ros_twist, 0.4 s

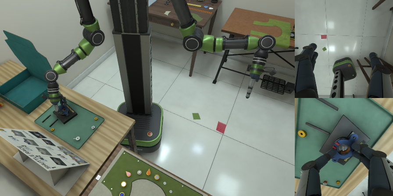R 359 -405 66, -1 -1 -100, -99 -14 1, 39, tips 0 -28 144, 12 28 146, -12 28 146. L 247 722 266, 7 15 -99, 89 -45 0, 126, tips 0 75 145, 12 -74 147, -12 -74 147. Base. Camera 1026 268 1022, -64 -10 -76, -13 99 -3

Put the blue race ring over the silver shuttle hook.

right_twist: {linear: {x: 0.000, y: 0.000, z: -0.021}, angular: {x: 0.00, y: 0.00, z: 0.00}}
right_gripper: {position: 0.024}
right_thumb: {thumb_x: 0.000, thumb_y: 0.000, thumb_z: 0.000}
right_index: {index_x: 0.000, index_y: 0.000, index_z: 0.000}
right_middle: {middle_x: 0.000, middle_y: 0.000, middle_z: 0.000}
left_twist: {linear: {x: 0.000, y: 0.000, z: 0.000}, angular: {x: 0.00, y: 0.00, z: 0.00}}
left_gripper: {position: 0.126}
left_thumb: {thumb_x: 0.000, thumb_y: 0.000, thumb_z: 0.000}
left_index: {index_x: 0.000, index_y: 0.000, index_z: 0.000}
left_middle: {middle_x: 0.000, middle_y: 0.000, middle_z: 0.000}
cmd_vel: {linear: {x: 0.000, y: 0.000}, angular: {z: 0.000}}
